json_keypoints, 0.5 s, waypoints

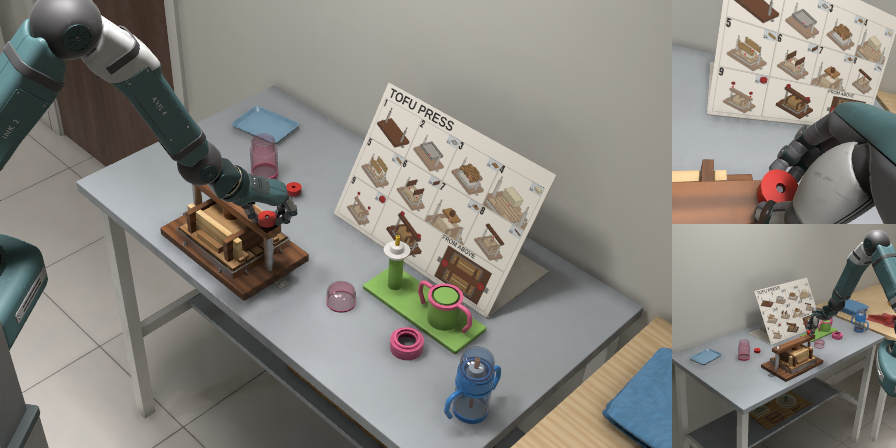R 431 -395 950, 28 10 -95, 32 -95 0, 25, tips 15 27 124, 21 67 125, 4 69 124. Base. Camera -951 -748 2137, 75 12 -65, 16 -99 1
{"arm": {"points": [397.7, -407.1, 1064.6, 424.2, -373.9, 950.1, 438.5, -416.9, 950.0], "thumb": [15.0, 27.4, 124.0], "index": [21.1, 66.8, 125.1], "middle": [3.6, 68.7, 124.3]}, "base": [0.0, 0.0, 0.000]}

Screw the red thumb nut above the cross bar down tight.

{"arm": {"points": [395.2, -408.7, 1065.4, 418.6, -365.7, 951.0, 439.3, -428.0, 950.7], "thumb": [14.8, 13.8, 124.4], "index": [20.5, 79.9, 125.3], "middle": [3.6, 80.1, 125.5]}, "base": [-0.1, 0.0, 0.000]}
